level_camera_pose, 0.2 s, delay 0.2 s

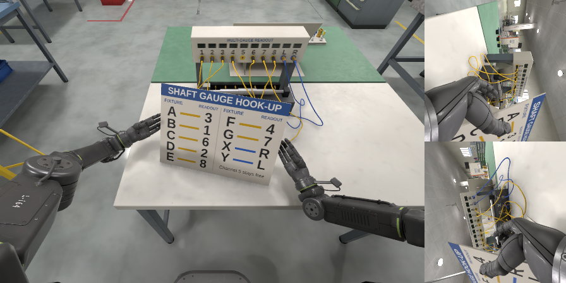R 243 523 378, -59 -62 52, 21 51 84, 57, tips 13 5 105, 18 75 105, 3 75 105, -11 75 102, -23 77 91. L -202 517 494, 87 -49 8, -20 -51 -84, 58, tips 13 -4 105, 18 -74 105, 3 -75 105, -11 -75 102, -23 -77 91. Base. Head 0 53. Camera 672, 0 80 60, 100 0 0
R561631345441438552521551584057t500500500i500500500m500500500r500500500l500500500 L449629373587451508480449416058t500500500i500500500m500500500r500500500l500500500 B500500500 E500500

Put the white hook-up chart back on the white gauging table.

R563627328441438552521551584061t500498500i500502500m500502500r500502500l500501500 L440625359587452508480449416061t500502500i500498500m500498500r500498500l500499500
